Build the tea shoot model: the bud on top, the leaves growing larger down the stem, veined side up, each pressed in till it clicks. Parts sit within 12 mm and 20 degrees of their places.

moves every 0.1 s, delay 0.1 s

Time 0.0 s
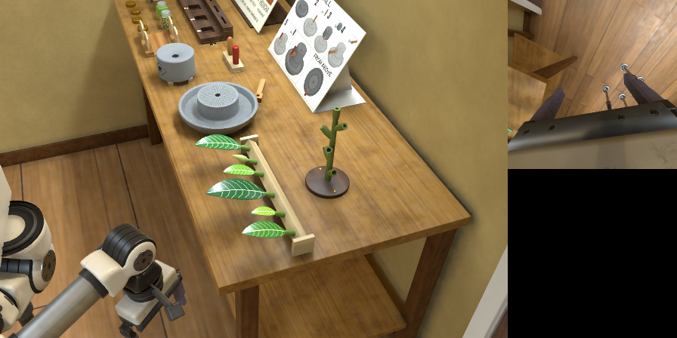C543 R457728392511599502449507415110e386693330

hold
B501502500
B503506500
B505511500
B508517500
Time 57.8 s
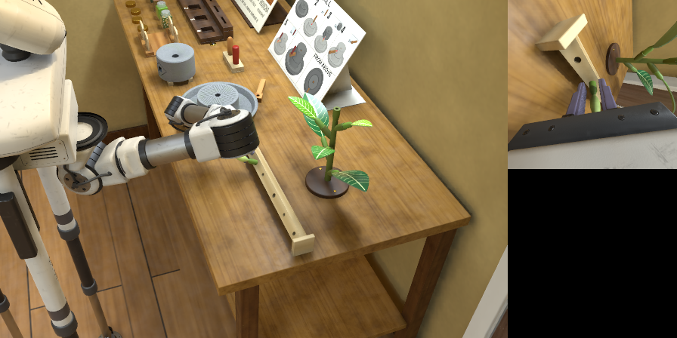C543 R498757546581556485557418502024e489686480

R506505495
R504503497
hold
hold
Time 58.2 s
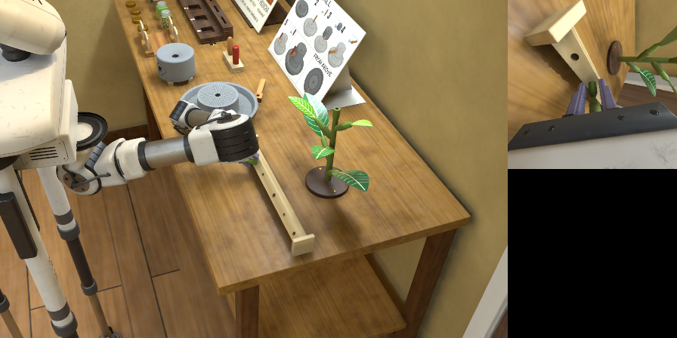C543 R501759544581557485557418502024e489687478

R499500500500500500476
hold
hold
hold
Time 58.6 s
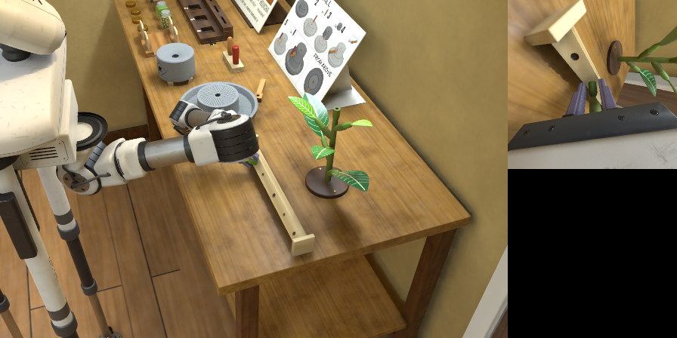C543 R500759544581557485557418502024e489687479

hold
hold
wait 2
R495495498
R490490496
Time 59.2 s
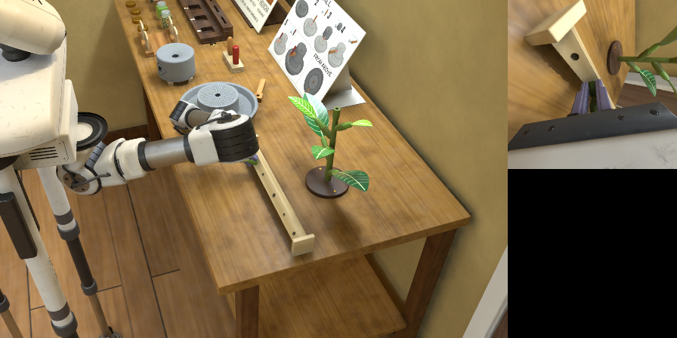C543 R500759544581557485557418502014e488686478

R491485496499499502500
R496479496498499504500
R509468495496498507500
R519463494493497512500e486481463
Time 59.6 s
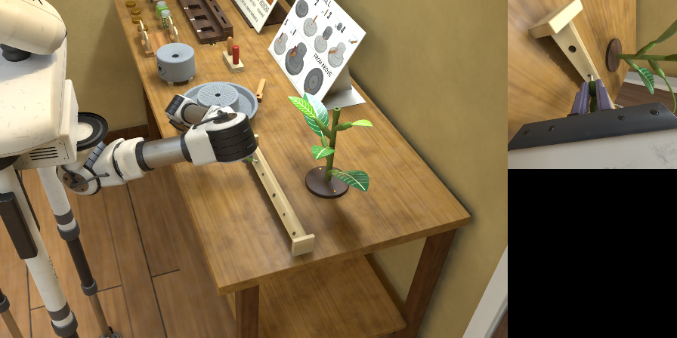C543 R497753542579559485561420504014e487683475

R525460491493496515500e489498460
R526460487493496515500e490503463
R526461482493497515500e488497470
R525462481493497514500e488492478
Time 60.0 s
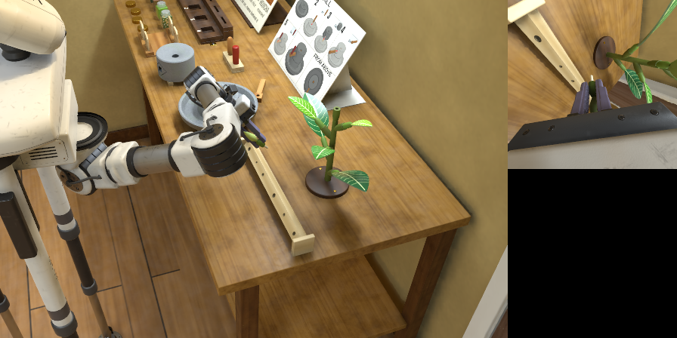C543 R508735537564575482577438516014e480679456

R528463483493497514500e491492488
R531465486492497515500e496493499
R534466491492497515500
R536467496493496515500
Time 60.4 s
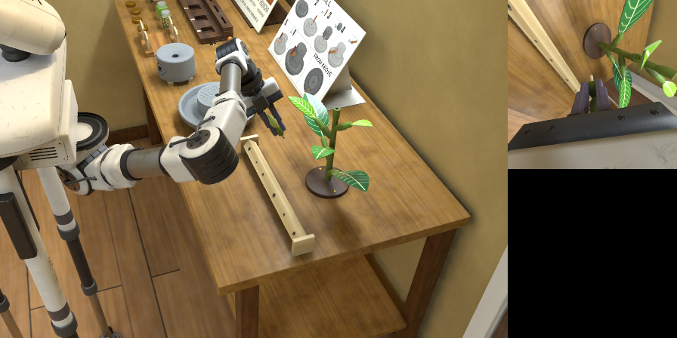C543 R518721531549584477587456524014e478676454

R538469500493496514500
R539471503492496514500
R540472506492497514500
R539474508493497513500
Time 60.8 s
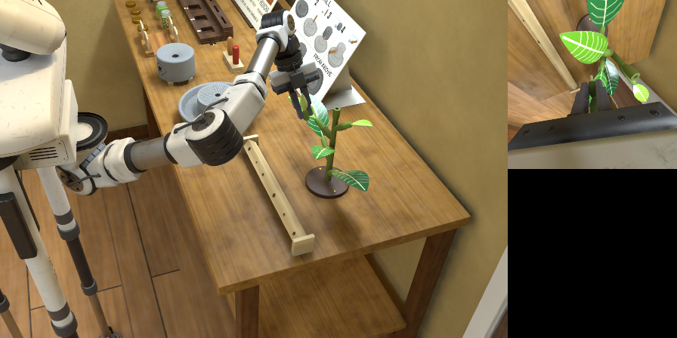C543 R533707530530591470593480532014e480673466

R537479508494497511500e503496557
R533484508495498507500e498495556
R521490506497499503500e496496537
R509496502
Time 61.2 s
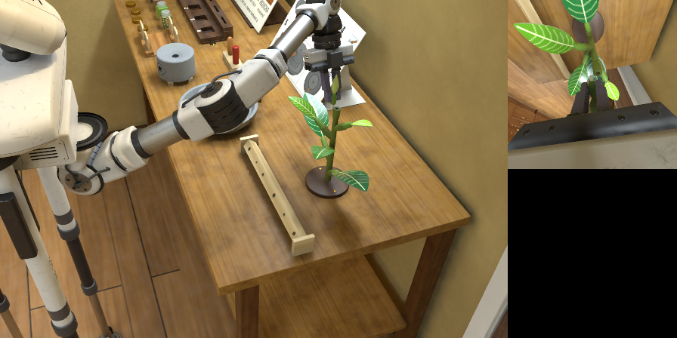C543 R550697534514592464593500536014e482671493

hold
hold
hold
hold
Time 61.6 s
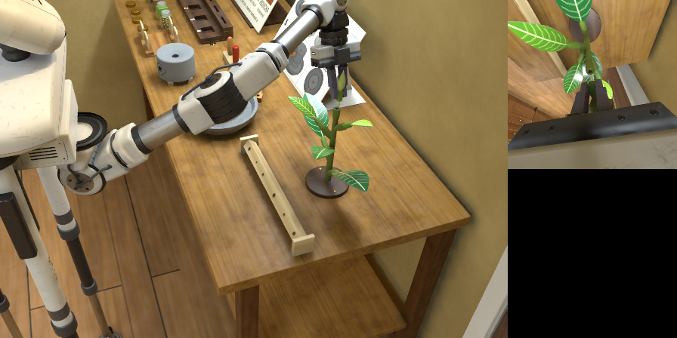C543 R551697534514592463593500537014e482671493

R498503502500500499500
R498506503499500499500
R498507502499500499500
R499508501
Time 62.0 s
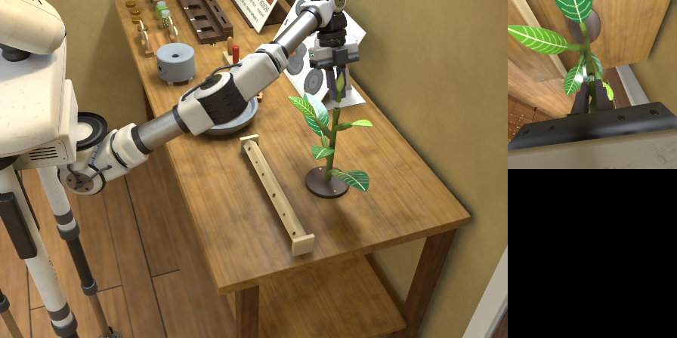C543 R550698534515591463593499536014e482671493

R500508500
R500508500
hold
hold
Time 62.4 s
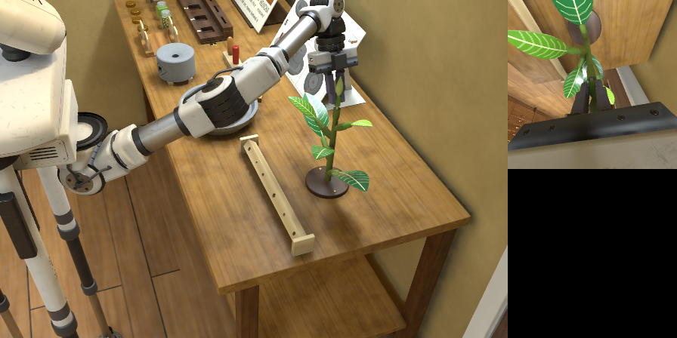C543 R550702535516591462593499537014e483672491

R500500500
hold
R500501500
R500507500
R500513500
R500514500
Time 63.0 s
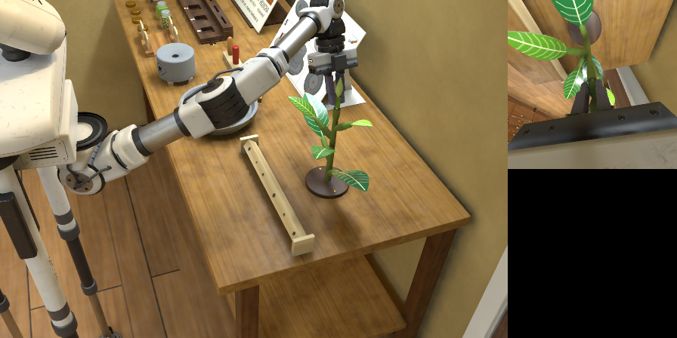C543 R550703534516591462593499536014e483673490

R499514500
R499516500
hold
R499509501
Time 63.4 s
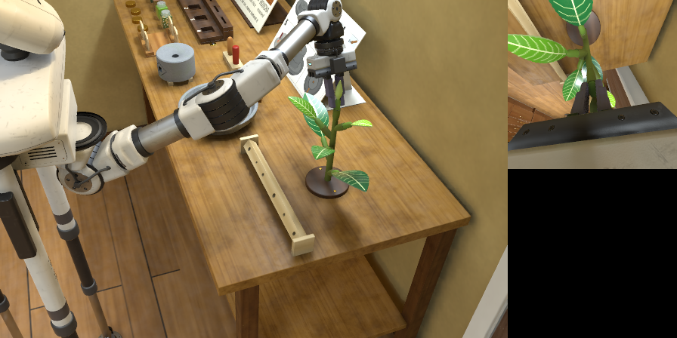C543 R550704534518591462593497537014e483673490

R499501501
R499497501
R499495500
hold
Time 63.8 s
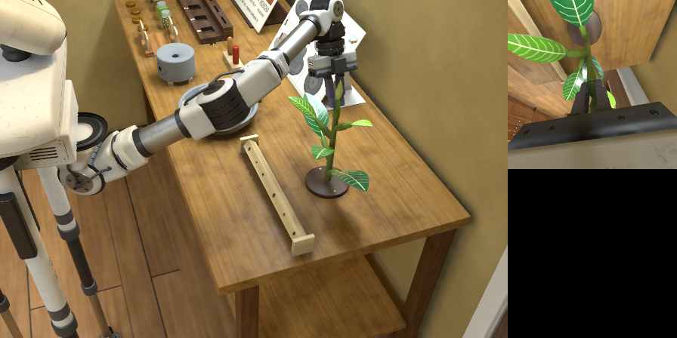C543 R550704534516591462593499537014e483673490

hold
R499495501501500500510
hold
hold
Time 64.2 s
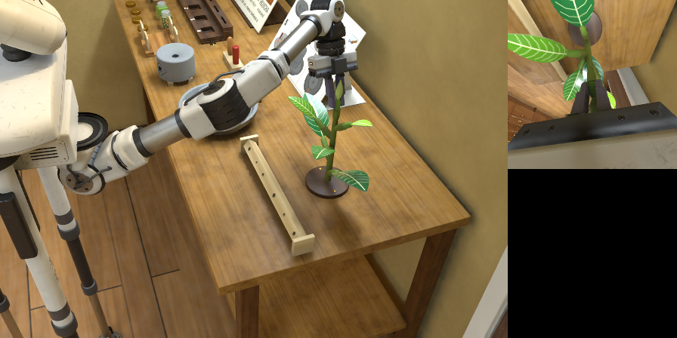C543 R550704534515592463593499537018e483673490

hold
hold
hold
R499497503
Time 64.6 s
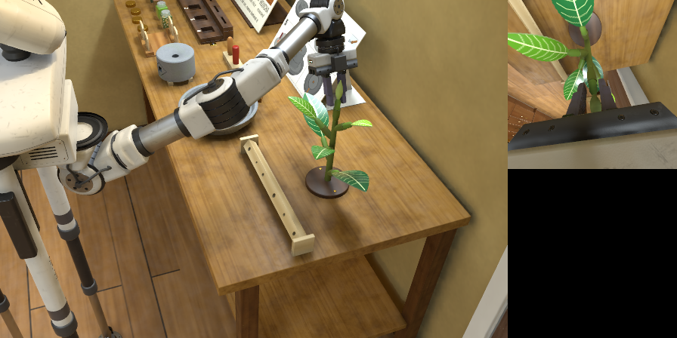C543 R550703535516592463593499537024e483672490

R497490510
R491485513501499498500
R481482512504498496500
R472481506509497494500
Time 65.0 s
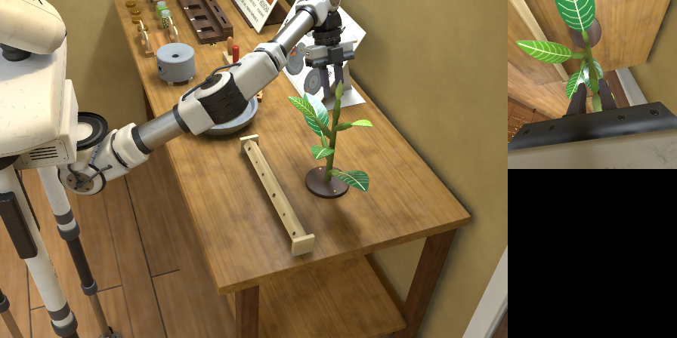C543 R547698539518592464593497538024e482671493

R462481500512495493500
R456482496513494492540e486487442
R453484494513494491540e490500444
R454485493513494491540e492509447
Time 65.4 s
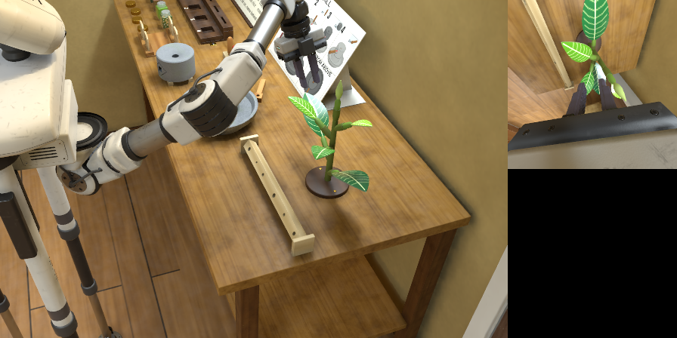C543 R528690539533593484587477543024e476664468

R455485490514494491540e489509450
R457486489512495493540e487506458
R461489490508497496540
R473494493504498498540
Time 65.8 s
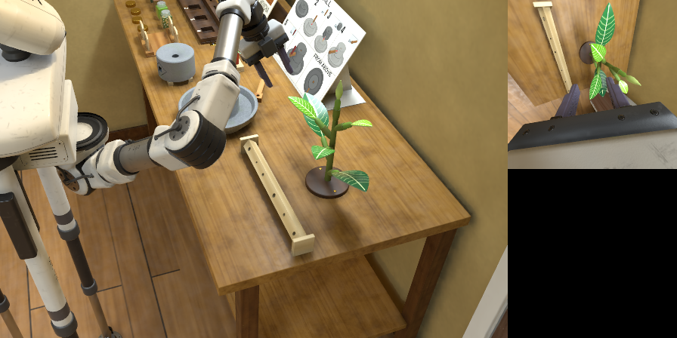C543 R510684534544590502580460544063e470667451

R488498496502499500540
R497500499500500501539
hold
R500500500500500500500
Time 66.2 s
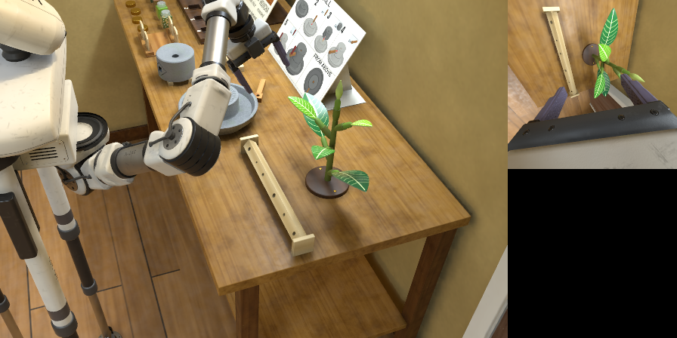C543 R507683534544590503580459544110e469667449

hold
hold
hold
hold
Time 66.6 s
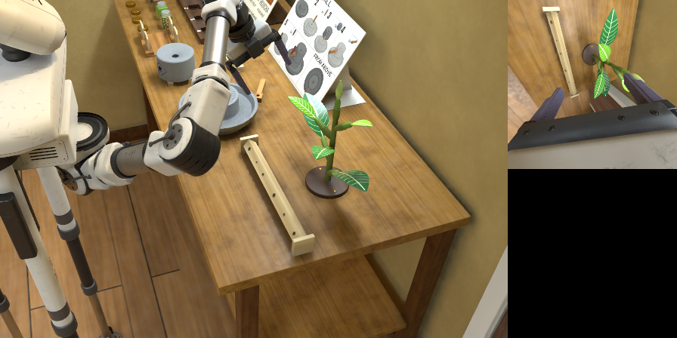C543 R507683533544590503580459544110e469667448

hold
hold
hold
hold
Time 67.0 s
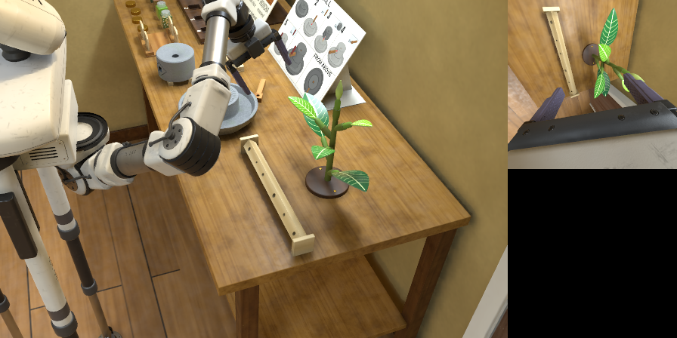C543 R507683533544590503580459544110e469667449

hold
hold
hold
hold
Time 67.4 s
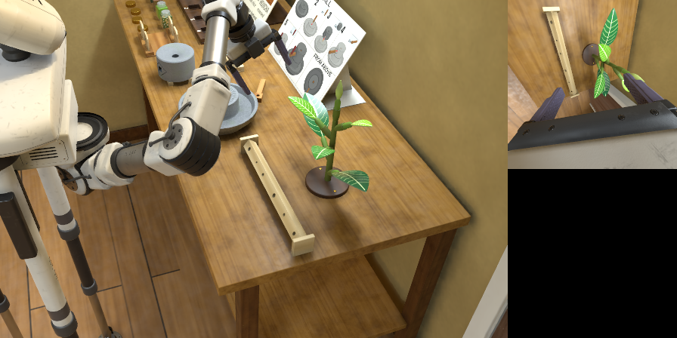C543 R507683533544590503580459544110e469667449

done
